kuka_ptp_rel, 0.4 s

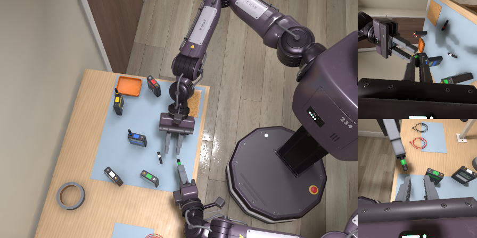R joints 75 87 -87 121 -32 3 -112, 510 -243 192, 56 51 -65, 75 -64 14, 26. L joints 83 10 -105 60 -16 57 -32, 528 -168 201, -35 -88 -33, 19 28 -94, 8. Torso joints 721. Camera 686 40 1302, -22 -30 -93, -81 58 0

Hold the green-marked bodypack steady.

R: PTP_REL {A1 -16.53, A2 -3.10, A3 -12.71, A4 -5.67, A5 46.66, A6 -4.25, A7 -3.22}
R: GRIP(82.8)
L: PTP_REL {A1 -0.01, A2 -0.11, A3 -0.02, A4 -0.16, A5 0.00, A6 0.07, A7 0.01}
L: GRIP(0.0)
